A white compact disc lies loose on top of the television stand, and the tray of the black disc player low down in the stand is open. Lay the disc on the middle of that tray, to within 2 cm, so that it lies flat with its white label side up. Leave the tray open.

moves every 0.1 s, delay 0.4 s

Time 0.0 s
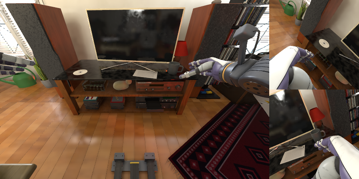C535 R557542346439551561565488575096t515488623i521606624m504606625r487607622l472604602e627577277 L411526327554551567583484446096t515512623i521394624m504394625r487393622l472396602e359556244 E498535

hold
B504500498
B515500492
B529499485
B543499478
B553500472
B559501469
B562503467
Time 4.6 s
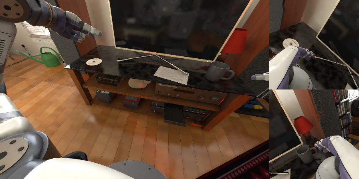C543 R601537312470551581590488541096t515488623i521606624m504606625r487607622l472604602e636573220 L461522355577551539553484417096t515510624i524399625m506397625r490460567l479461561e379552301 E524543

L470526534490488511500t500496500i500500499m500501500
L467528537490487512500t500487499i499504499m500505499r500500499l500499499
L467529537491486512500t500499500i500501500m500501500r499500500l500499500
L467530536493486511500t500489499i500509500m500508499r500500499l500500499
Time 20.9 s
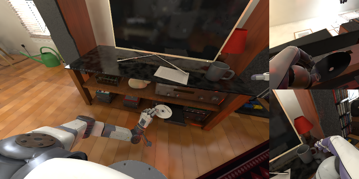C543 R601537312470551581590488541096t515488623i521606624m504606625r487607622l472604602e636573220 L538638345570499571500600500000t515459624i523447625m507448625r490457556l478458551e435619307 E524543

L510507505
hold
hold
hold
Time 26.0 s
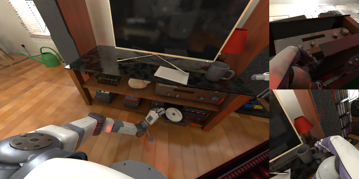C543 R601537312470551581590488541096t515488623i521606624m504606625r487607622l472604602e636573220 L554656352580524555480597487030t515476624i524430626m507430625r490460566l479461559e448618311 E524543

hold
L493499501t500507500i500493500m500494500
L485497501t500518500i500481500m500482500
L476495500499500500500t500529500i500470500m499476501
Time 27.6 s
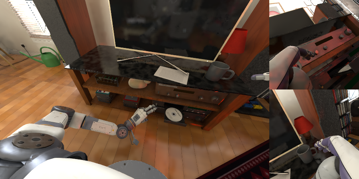C543 R601537312470551581590488541096t515488623i521606624m504606625r487607622l472604602e636573220 L526640340571547552462588472096t515512623i524394624m507394625r490460566l479461559e410604311 E524543

hold
hold
L500500500
hold
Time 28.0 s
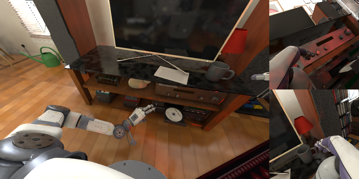C543 R601537312470551581590488541096t515488623i521606624m504606625r487607622l472604602e636573220 L524638339570550551460587470096t515512623i524394624m507394625r490460566l479461559e405601310 E524543

hold
hold
hold
hold
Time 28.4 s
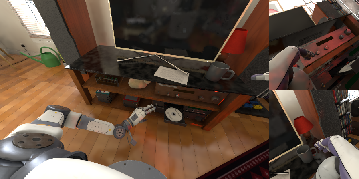C543 R601537312470551581590488541096t515488623i521606624m504606625r487607622l472604602e636573220 L524638339570550551460587470096t515512623i524394624m507394625r490460566l479461559e406601310 E524543

hold
hold
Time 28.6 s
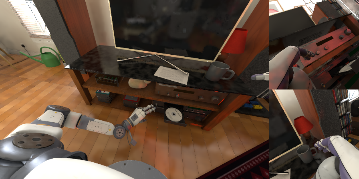C543 R601537312470551581590488541096t515488623i521606624m504606625r487607622l472604602e636573220 L524638339570550551460587470096t515512623i524394624m507394625r490460566l479461559e406601310 E524543

hold
hold
hold
hold
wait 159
done
